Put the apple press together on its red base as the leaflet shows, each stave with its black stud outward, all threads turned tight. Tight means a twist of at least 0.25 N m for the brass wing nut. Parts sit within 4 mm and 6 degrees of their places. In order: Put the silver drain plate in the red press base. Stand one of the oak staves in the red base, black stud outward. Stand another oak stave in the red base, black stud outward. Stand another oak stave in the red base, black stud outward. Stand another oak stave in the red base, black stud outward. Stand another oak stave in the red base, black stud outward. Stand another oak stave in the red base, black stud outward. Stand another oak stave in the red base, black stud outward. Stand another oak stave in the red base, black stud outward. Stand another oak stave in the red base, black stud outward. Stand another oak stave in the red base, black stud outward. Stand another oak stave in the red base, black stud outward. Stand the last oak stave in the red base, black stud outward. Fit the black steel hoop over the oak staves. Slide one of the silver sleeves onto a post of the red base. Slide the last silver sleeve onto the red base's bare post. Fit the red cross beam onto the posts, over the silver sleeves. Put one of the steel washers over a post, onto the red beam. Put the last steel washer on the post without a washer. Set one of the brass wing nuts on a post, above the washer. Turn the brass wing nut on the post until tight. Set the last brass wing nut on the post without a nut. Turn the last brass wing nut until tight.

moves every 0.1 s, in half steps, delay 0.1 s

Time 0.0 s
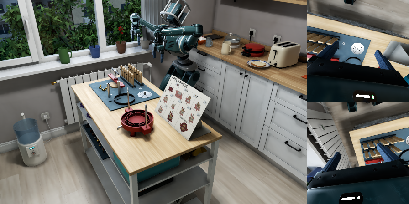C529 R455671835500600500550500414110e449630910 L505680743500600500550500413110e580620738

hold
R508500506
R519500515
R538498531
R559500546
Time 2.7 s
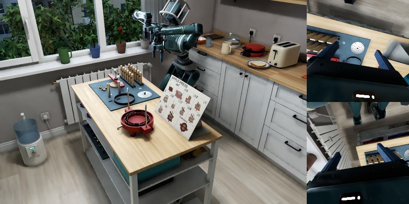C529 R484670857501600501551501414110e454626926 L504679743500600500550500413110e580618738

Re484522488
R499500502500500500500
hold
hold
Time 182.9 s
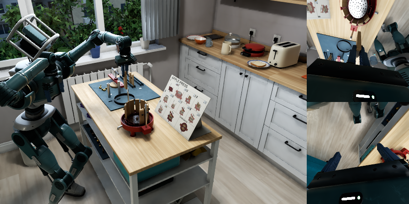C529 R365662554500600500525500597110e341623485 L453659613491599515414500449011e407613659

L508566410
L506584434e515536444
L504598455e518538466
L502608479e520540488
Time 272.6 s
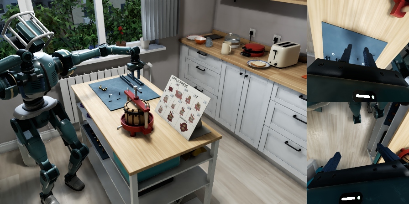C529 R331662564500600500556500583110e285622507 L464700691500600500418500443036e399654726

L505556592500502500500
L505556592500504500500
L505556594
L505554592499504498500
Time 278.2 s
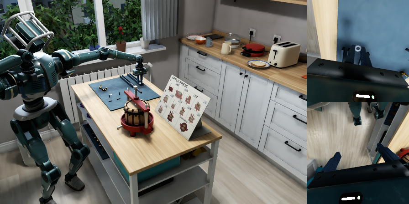C529 R333662563500600500554500584110e289622502 L465734752500600500415500447018e398659724

B524479531
B529475537
B533472543
B536469547
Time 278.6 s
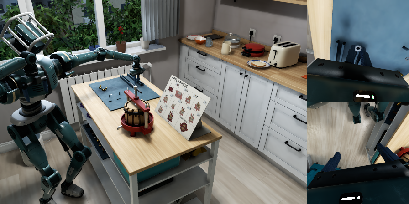C529 R343662552500600500546500589110e307622487 L456734753500600500421500439018e391659719

B539467550
B541466552
B542465554
B543464556
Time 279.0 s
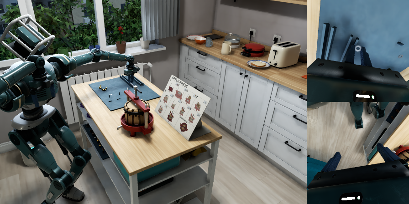C529 R361662538500600500532500595110e336622468 L443734754500600500431500428018e383659710

B542465555
B541466553
B539467550
B537469547
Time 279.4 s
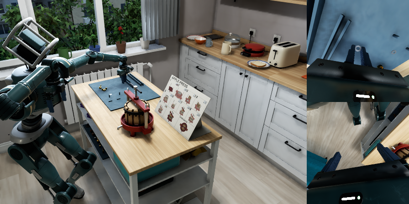C529 R382662527500600500516500599110e368622453 L428734753500600500443500418018e376659700

B533472543
B529475538
B524479532
B520483526
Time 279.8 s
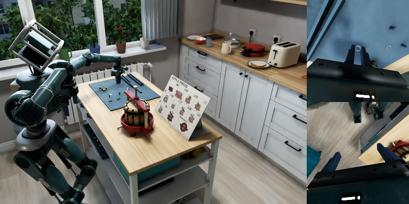C529 R399663520500600500504500600110e392622446 L417734750500600500454500411018e373659692

B514487519
B508492511
hold
hold
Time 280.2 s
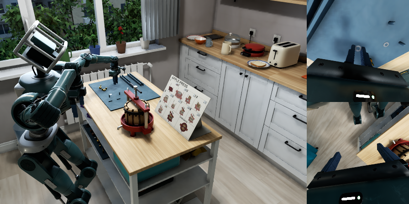C529 R406663518500600500499500600110e401622444 L413734748500600500458500409018e372659689

hold
hold
hold
L501480498
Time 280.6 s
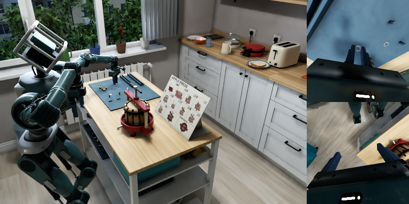C529 R406663518500600500499500600110e400622444 L413734749500600500458500409018e372659689

L503458495
L510430476
L517412458
L525412441500502500500
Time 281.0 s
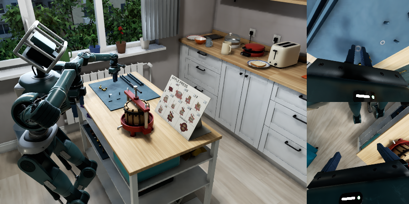C529 R406662518500600500499500600110e400622444 L414724745500600500458500409018e363657690

L530422427500504500500
L535432416500504500500
L537440409500506500500
L540450404501506502500
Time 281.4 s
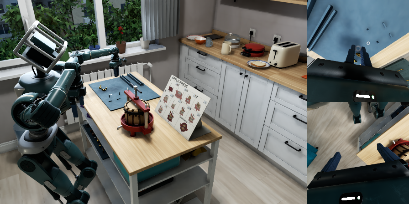C529 R406662518500600500499500600110e400622444 L421708729500600501456501410018e356657691

L541456401499506502500
L542460399498508501500
L542462399498508501500
L540464399498506501500
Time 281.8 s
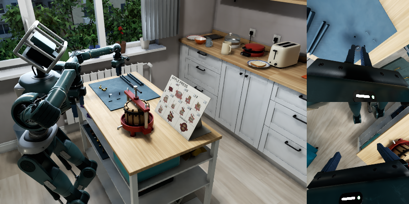C529 R406662518500600500499500600110e400622444 L430698709500600501451501413018e359656691

L540464399498506501500
L542464399498508501500
L543462401498508501500
L541462401498506501500e553478489
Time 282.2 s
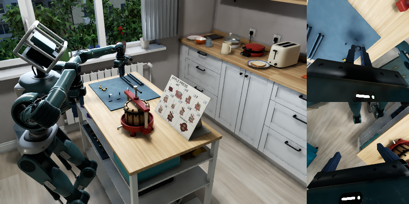C529 R406662518500600500499500600110e400622444 L439690688500600501447500415018e368653690

L541462401498506501500e556470486
L541462401500506500500e562470483
L541462401500506500500
L542462399500508500500
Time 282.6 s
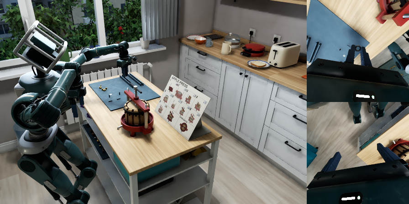C529 R406663518500600500499500600110e400622444 L448682667500600500444500417018e381647686

L541462401498508499500
L541462401498506499500
L541462401500506500500
L543462401500506500500
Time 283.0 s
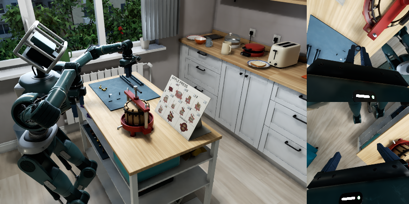C529 R406662518500600500499500600110e400622444 L457674646500600500440500420018e397641678

L543462401500506500500e567462442
L543464403499508498500e561454435
L543466401499508498500e555450429
L543468401498506499500e552460425
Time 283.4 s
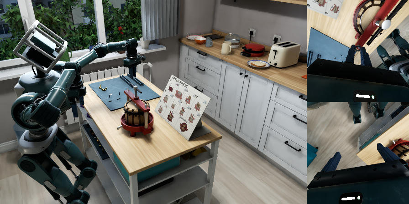C529 R406663518500600500499500600110e400622444 L466666625500600500435500424018e410632664

L542472399498506501500
L542480399500506500500
L544488396500506500500
L544502396499506498500
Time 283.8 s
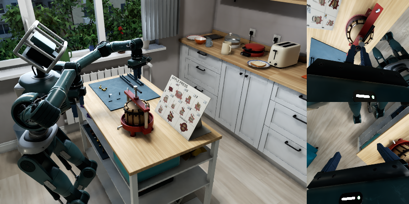C529 R406662518500600500499500600110e400622444 L476660603499600500432499427018e421627645

L542520399499506498500
L538548413
L532570429
L519582457
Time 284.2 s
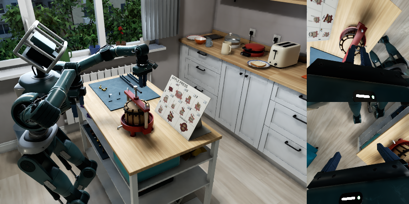C529 R406663518500600500499500600110e400622444 L484667583500600500430500429018e429630627

L509580481
L503560495
L500538500
L500516500
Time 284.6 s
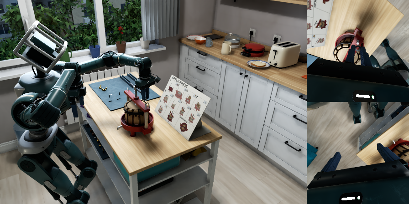C529 R406662518500600500499500600110e400622444 L486681579500600500430500429018e430636628

hold
L500500500
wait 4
L499500502
hold
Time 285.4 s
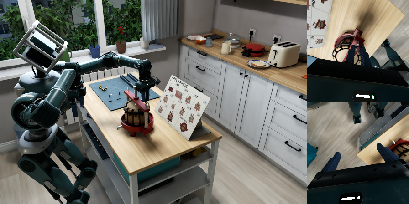C529 R406662518500600500499500600110e400622444 L486683579500600500430500429018e431637628

hold
hold
L500510500
L499518498498500501500
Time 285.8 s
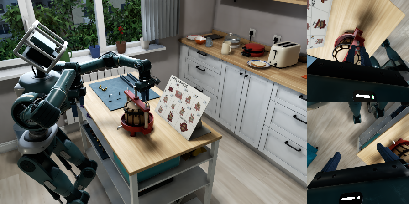C529 R406662518500600500499500600110e400622444 L486683579500600500430500429018e431637628

L500524500
L500524500
L500522500
L500518500
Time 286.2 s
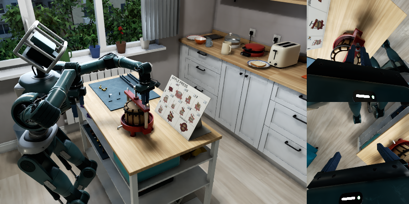C529 R406662518500600500499500600110e400622444 L486688579500600499430499429018e431640629

L500520500
L500522500
L500522500
L500516500
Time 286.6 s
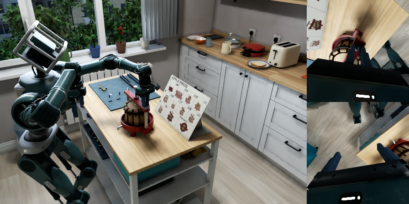C529 R406662518500600500499500600110e400622444 L486692579500600499430499429018e431642630

L500510500
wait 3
L500500500500500500510
L500500500500500500509
hold
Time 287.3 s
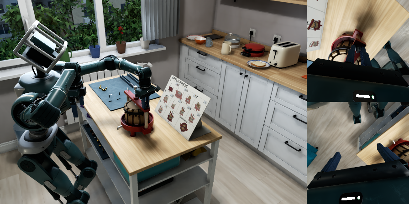C529 R406662518500600500499500600110e400622444 L486694579500600499430499429018e431642630

hold
hold
hold
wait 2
L500480500
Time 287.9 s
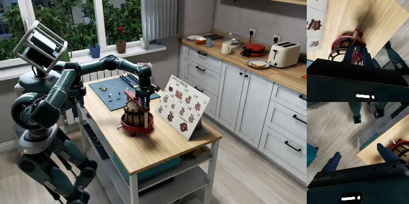C529 R406662518500600500499500600110e400622444 L486694579500600499430499429027e431642630

L499458502
L496428507
L494406514
L485396527e484444509
